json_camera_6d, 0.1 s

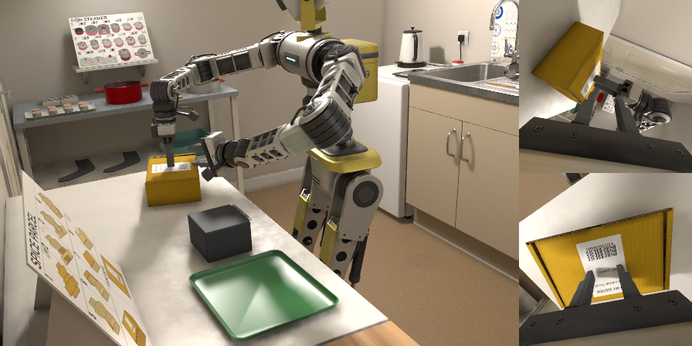R -265 -38 1579, 6 94 34, 17 33 -93, 40. L -179 -49 1461, -72 0 70, -30 -90 -31, 35. Base. Camera 1434, -6 -94 -34
{"right": {"position": [-0.265, -0.038, 1.579], "rotation": [0.985, -0.109, 0.136, 0.165, 0.327, -0.930], "gripper": 0.040}, "left": {"position": [-0.179, -0.049, 1.461], "rotation": [-0.629, 0.433, -0.646, -0.300, -0.901, -0.313], "gripper": 0.035}, "base": [0.000, 0.000, 0.000]}

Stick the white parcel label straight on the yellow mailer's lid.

{"right": {"position": [-0.265, -0.032, 1.582], "rotation": [0.985, -0.110, 0.136, 0.165, 0.327, -0.930], "gripper": 0.040}, "left": {"position": [-0.178, -0.048, 1.446], "rotation": [-0.661, 0.427, -0.617, -0.300, -0.904, -0.304], "gripper": 0.035}, "base": [0.000, 0.000, 0.000]}
